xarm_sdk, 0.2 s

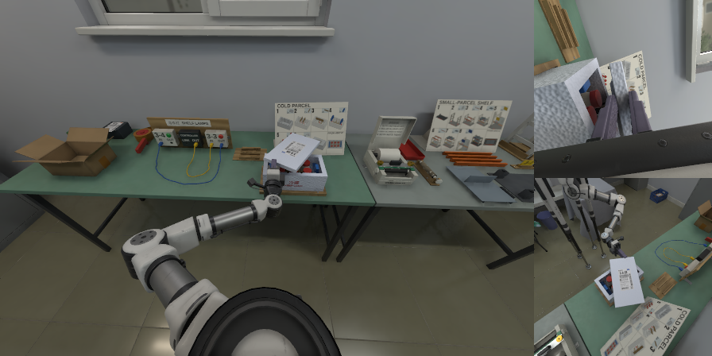R 845 -47 168, 100 -8 1, -1 0 100, 17. Base. Camera 252 -2 660, 72 -2 -70, -3 -100 0
arm.set_servo_cartesian([844.7, -47.3, 168.3, 89.3, 0.0, 85.4])
arm.set_gripper_position(135)
base.move(0.0, 0.0, 0.0)

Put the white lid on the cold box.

arm.set_servo_cartesian([857.8, -35.6, 167.6, 89.3, 0.0, 75.4])
arm.set_gripper_position(102)
base.move(0.0, -0.1, 0.0)
